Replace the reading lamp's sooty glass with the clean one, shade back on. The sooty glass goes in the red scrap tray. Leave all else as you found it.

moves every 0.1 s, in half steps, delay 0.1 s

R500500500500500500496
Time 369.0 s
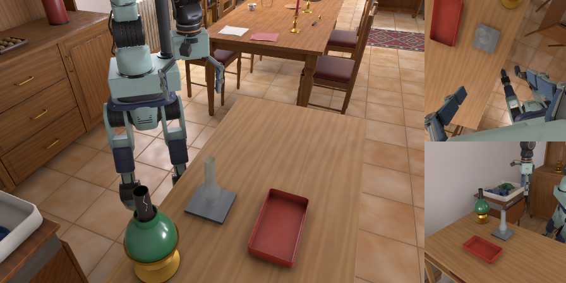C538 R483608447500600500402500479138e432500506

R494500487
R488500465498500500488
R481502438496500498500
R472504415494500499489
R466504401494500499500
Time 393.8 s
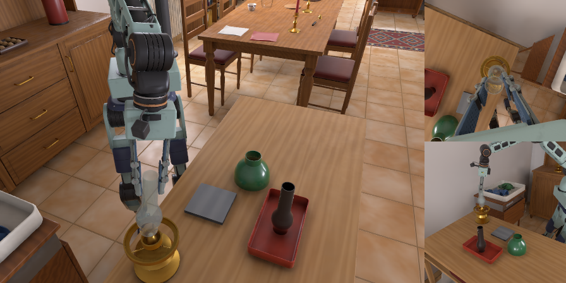C538 R464618366488597480404484478034e440531459

R500498500498500500500
hold
hold
R500518500
R500534500
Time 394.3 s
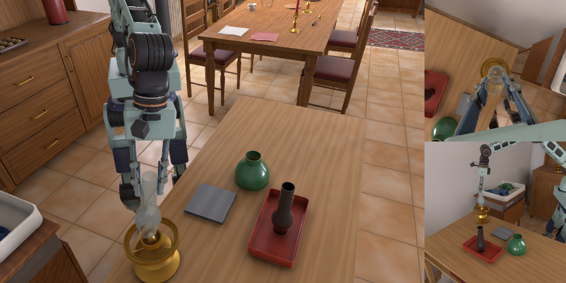C538 R464619366488597479404484479034e440531459

R500536502
R502522502
R504510502
R508504501
R510502503
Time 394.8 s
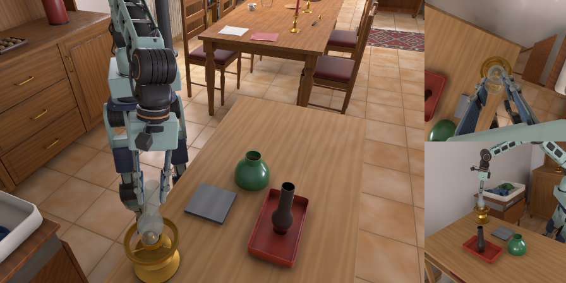C538 R465625366488597479404483479034e441532458

hold
R498504500501500494500
R488508497503500488500
R477510495504500481500
R473508493505500477500
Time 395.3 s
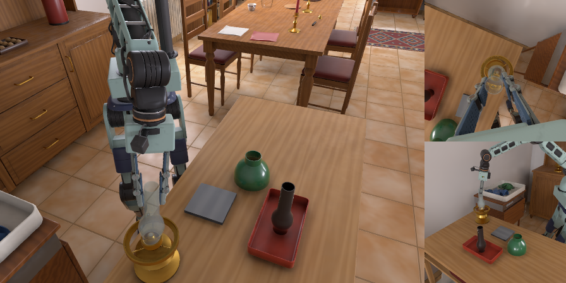C538 R462627366495598480403491478034e436532458

R477510495504502481500
R486510498501502490500
R494506499
hold
hold
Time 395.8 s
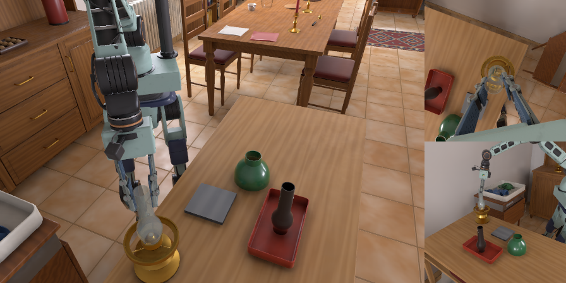C538 R459628365505598482402501479034e430532456

R498506500500500500527
hold
hold
hold
hold
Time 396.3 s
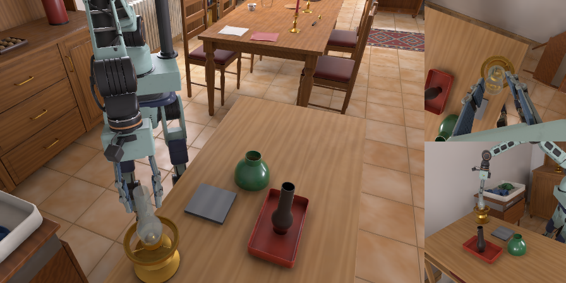C538 R459629365505598482402501479062e429532456

hold
R500488500500498500500
R500468500
R500442500500494502504
R500418502502488502500
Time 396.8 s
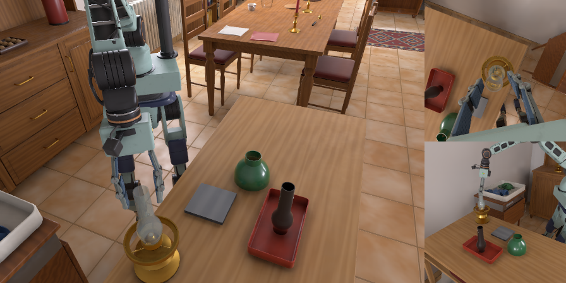C538 R459622365505598482403500477062e429530458

R511418511502486500507
R523444528500484500500
R541482546500484500500
R557516562500484500503
R565536571500484500505
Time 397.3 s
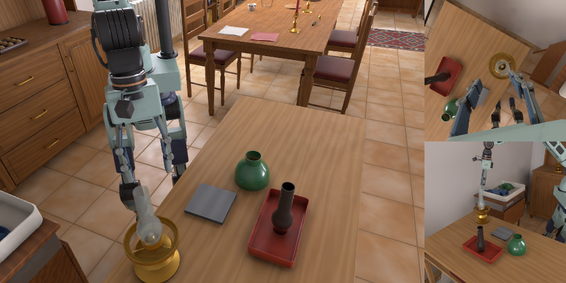C538 R469612377508598483408500461073e430522465

R565542573500484500500
R565542575502484500500
R565542575502484500500
R567542575502484500504
R567540573500486500500
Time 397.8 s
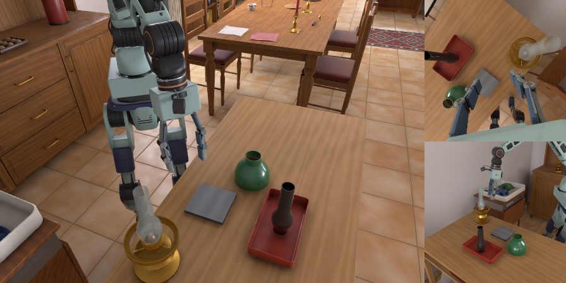C538 R485623395510598485414500449078e435517472

R565542571500486500500
R565544573502484500500e523500505
R565544573502484500503e525504503
R565544571500484500500e531504505
R567546575500484500500e535508504
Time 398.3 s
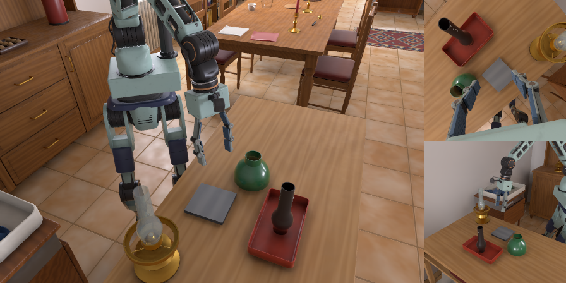C538 R505636417511598486424500435081e443517475

R565546573500484500500
R563548571500484500500
R563548571502484500500
R561548572502486500500
R560548570500486500500
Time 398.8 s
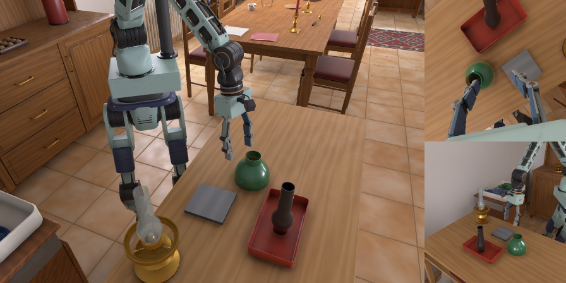C538 R520648435513599488433500426081e455521476

R553542560500486500500
R539532544500490498500
R523518526500494498500
R509506511
hold
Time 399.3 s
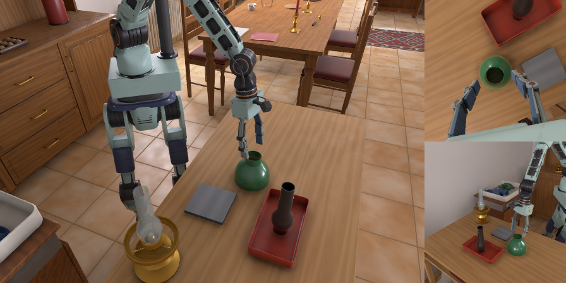C538 R530656445514598489439500421081e464525478

R500500500
hold
R500510500
R502526498
R504538498
R504540498
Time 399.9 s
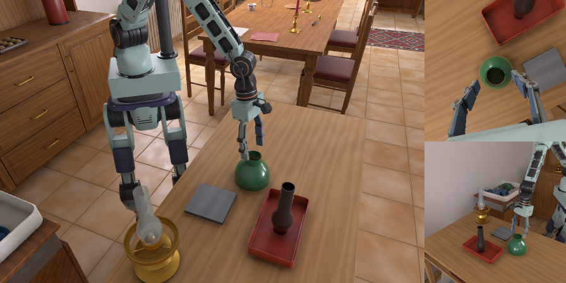C538 R530660445514598489439500421081e466527476

R502530498
R500514500
hold
R500500500
R502498500500500500463
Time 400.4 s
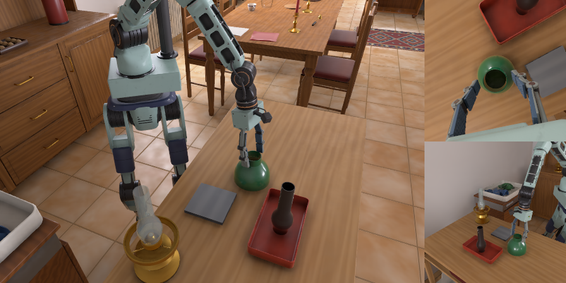C538 R530665445514598489439500421081e468530475

R500500500
R500500500
hold
hold
hold
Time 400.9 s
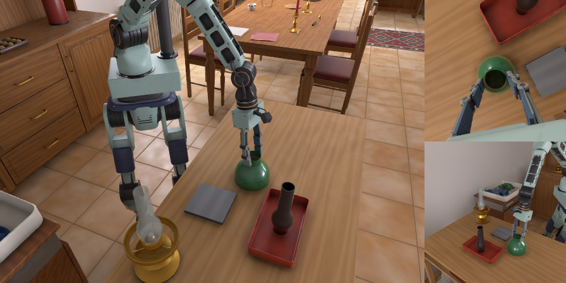C538 R530665445514598489439500421056e468530475

R500492500
R500478500
R500466500
R500464500
R500472500
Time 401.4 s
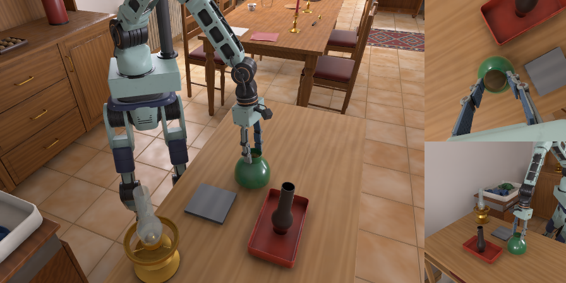C538 R531659445514598489439500421056e466526477

R500486500
hold
hold
hold
R493482491500502500500
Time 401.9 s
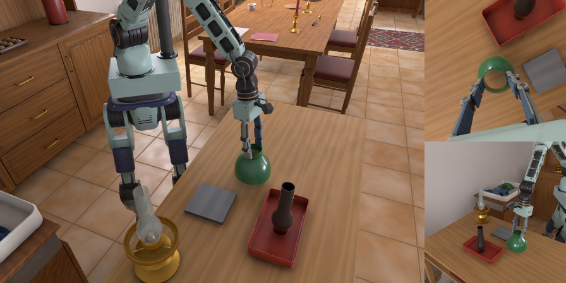C538 R530657445514598489439500421056e465526477

R484462482500504500500
R472436471500508500500
R465420462500512500500
R463412458500512500500
R463412458500512500500
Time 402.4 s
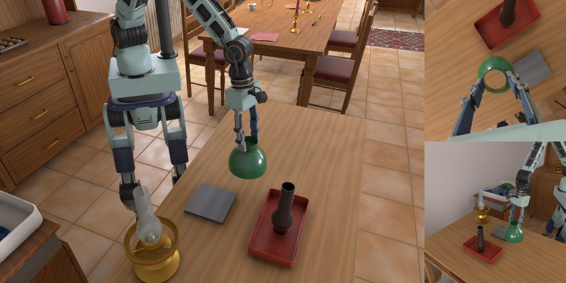C538 R523640437513598488433500426056e454518480

R461408456500512500500
R461410458500512500500
R460410454500514500500
R460414452500514500500
R456420449500514502500
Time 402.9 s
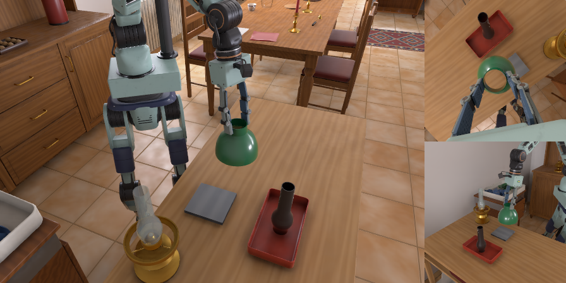C538 R512615425512598487424500435056e443510486

R451424445500512502500
R447430440500514500500
R442440436500514500500
R438448431498514500500
R435456425498514500500
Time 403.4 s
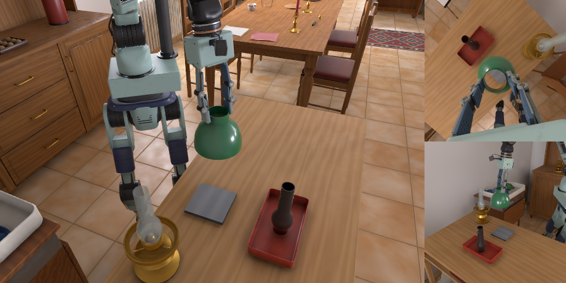C538 R497597408509599486416500445056e438510485

R435466425500512500500
R431472421500512500500
R429478422498514500500
R431478421498514500500e481524458
R431478421498512500500
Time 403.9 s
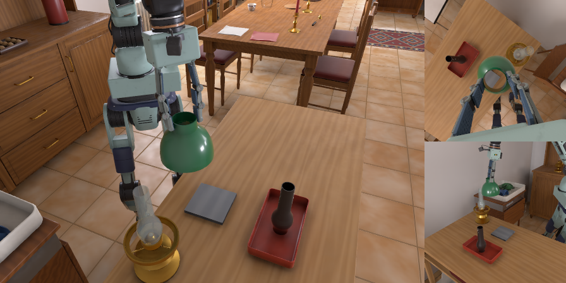C538 R479589386508599485410501456056e434515475

R431482421498512500500
R431486423498514500500
R433498425498516500500
R447532442498516500500
R465566460498514500500
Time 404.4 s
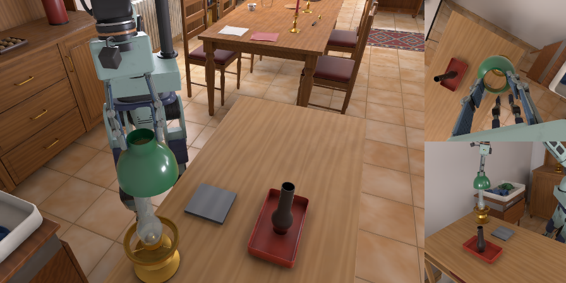C538 R460591365506599484405501470056e431527461

R486586482498514500500
R495600494500514500500
R500606502500510502500
R500604502
R502602502500502500500
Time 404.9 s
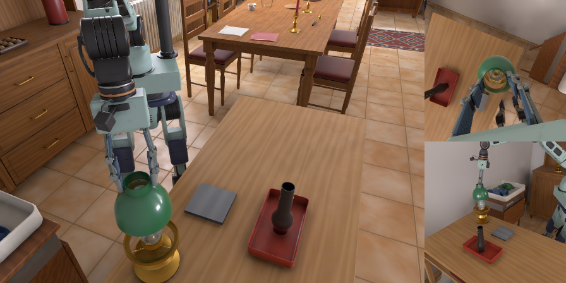C538 R459616364503599483402500478056e431531458

R500598502
R500578502
R500554502
R500526502
hold
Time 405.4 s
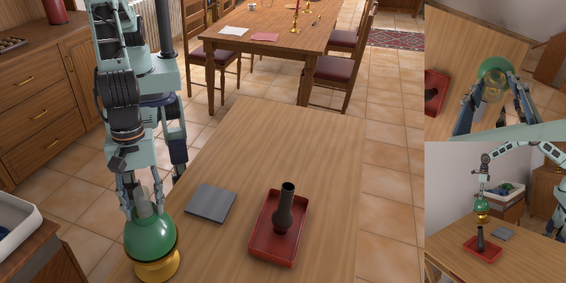C538 R459635364504599483402500479056e431536454

hold
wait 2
R500500502
R500504504
R500508504
R500510502
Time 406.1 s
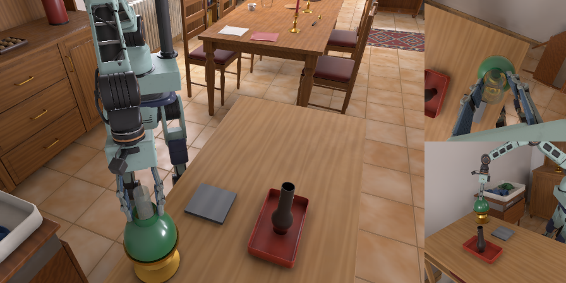C538 R459636364504599483402500479056e431536454

R500514500
R500514500
R500510500
R500504502
hold
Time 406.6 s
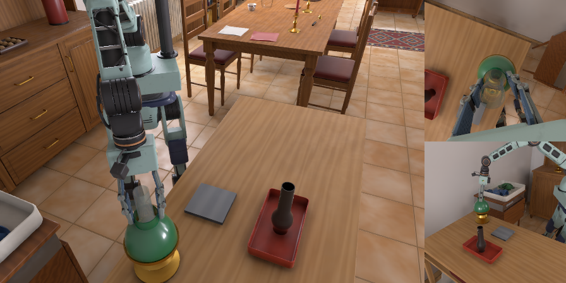C538 R459638364504598483402500479056e431536453

hold
R500506502500500500534
hold
R500504500
hold
hold
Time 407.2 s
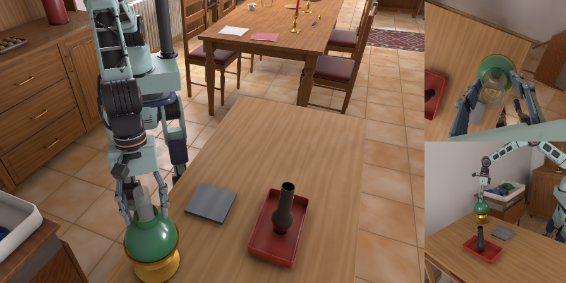C538 R459639364504598483402500479084e431536453

hold
R500492500
R500476500
R500450500
R500428500
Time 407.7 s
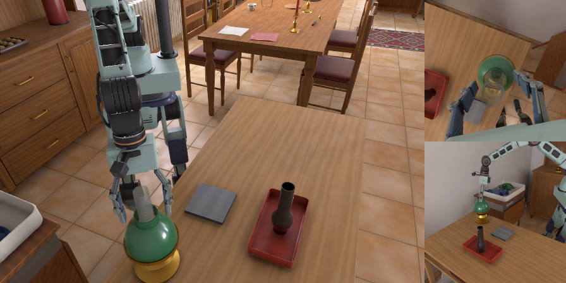C538 R459635364504598483402500479090e431534455

R500414500
R500410500
R500406502
R499410506
R496416519
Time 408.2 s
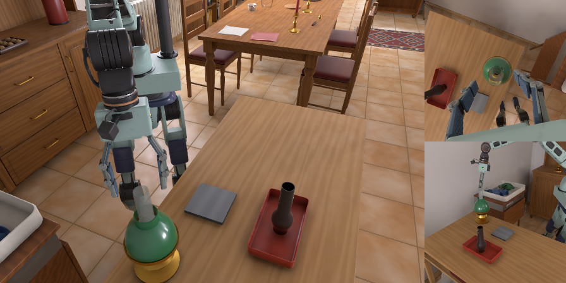C538 R459611365504598483402500479090e431528460

R492426539e484458540
R489446548
R489466542
R495484527
R497496510
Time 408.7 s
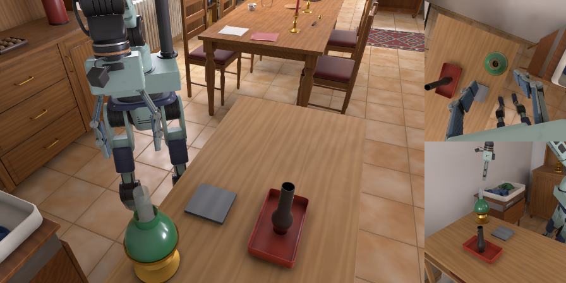C538 R456595375504598482402500479090e428518471

R498500502
hold
hold
hold
hold
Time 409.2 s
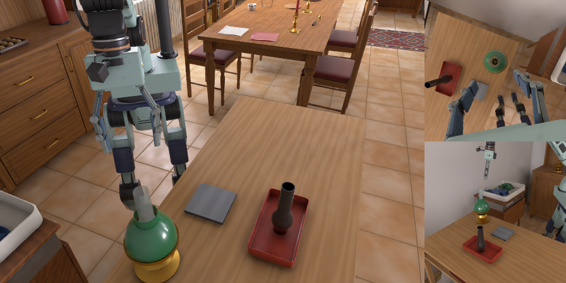C538 R456595376504598483402500479090e427518471

hold
hold
hold
hold
hold
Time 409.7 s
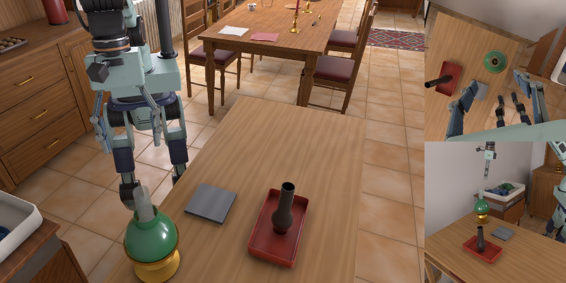C538 R456595376504598483402500479090e427518471

done
